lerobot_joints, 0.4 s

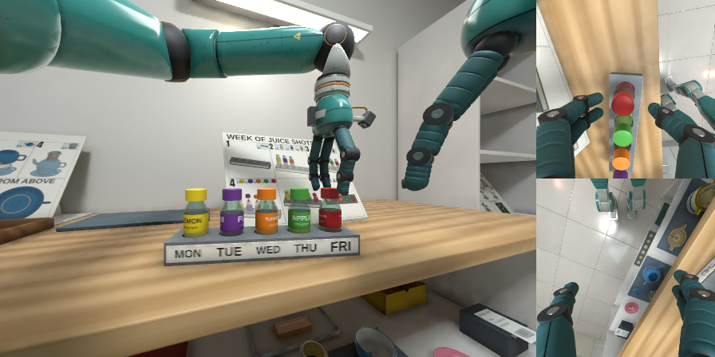R joints 126 42 -67 111 108 -96 10, 371 14 130, 0 0 -100, 0 100 0, 126, tips 0 -75 146, 12 74 147, -12 74 147. L joints -41 141 81 104 -67 86 -72, 461 215 116, 2 2 -100, -60 -80 -3, 62, tips 0 40 145, 12 -39 147, -12 -39 147. Torso joints 388. Base. Head 46 0. Camera 159 65 125, 70 72 0, 72 -70 0
{"right_j1.pos": 126.5, "right_j2.pos": 41.8, "right_j3.pos": -66.9, "right_j4.pos": 111.3, "right_j5.pos": 108.4, "right_j6.pos": -96.0, "right_j7.pos": 9.7, "right_grip.pos": 100, "right_thumb_x.pos": 0.0, "right_thumb_y.pos": -74.9, "right_thumb_z.pos": 145.6, "right_index_x.pos": 11.5, "right_index_y.pos": 73.6, "right_index_z.pos": 146.7, "right_middle_x.pos": -11.5, "right_middle_y.pos": 73.6, "right_middle_z.pos": 146.7, "left_j1.pos": -40.6, "left_j2.pos": 140.5, "left_j3.pos": 81.3, "left_j4.pos": 104.1, "left_j5.pos": -67.1, "left_j6.pos": 85.6, "left_j7.pos": -71.7, "left_grip.pos": 49, "left_thumb_x.pos": 0.0, "left_thumb_y.pos": 39.9, "left_thumb_z.pos": 145.5, "left_index_x.pos": 11.5, "left_index_y.pos": -38.8, "left_index_z.pos": 146.7, "left_middle_x.pos": -11.5, "left_middle_y.pos": -39.0, "left_middle_z.pos": 146.7, "t1.pos": 387.9, "forward.pos": 0.0, "left.pos": 0.0, "turn_left.pos": 0.0, "pan.pos": 45.8, "tilt.pos": 0.0}

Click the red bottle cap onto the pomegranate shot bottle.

{"right_j1.pos": 126.4, "right_j2.pos": 41.8, "right_j3.pos": -66.9, "right_j4.pos": 111.4, "right_j5.pos": 108.3, "right_j6.pos": -95.9, "right_j7.pos": 9.7, "right_grip.pos": 100, "right_thumb_x.pos": 0.0, "right_thumb_y.pos": -74.9, "right_thumb_z.pos": 145.6, "right_index_x.pos": 11.5, "right_index_y.pos": 73.6, "right_index_z.pos": 146.8, "right_middle_x.pos": -11.5, "right_middle_y.pos": 73.6, "right_middle_z.pos": 146.8, "left_j1.pos": -36.2, "left_j2.pos": 138.5, "left_j3.pos": 86.3, "left_j4.pos": 104.0, "left_j5.pos": -62.9, "left_j6.pos": 93.8, "left_j7.pos": -70.4, "left_grip.pos": 50, "left_thumb_x.pos": 0.0, "left_thumb_y.pos": 40.2, "left_thumb_z.pos": 145.5, "left_index_x.pos": 11.5, "left_index_y.pos": -39.4, "left_index_z.pos": 146.6, "left_middle_x.pos": -11.5, "left_middle_y.pos": -40.1, "left_middle_z.pos": 146.6, "t1.pos": 388.4, "forward.pos": 0.0, "left.pos": 0.1, "turn_left.pos": 0.0, "pan.pos": 45.7, "tilt.pos": 0.1}
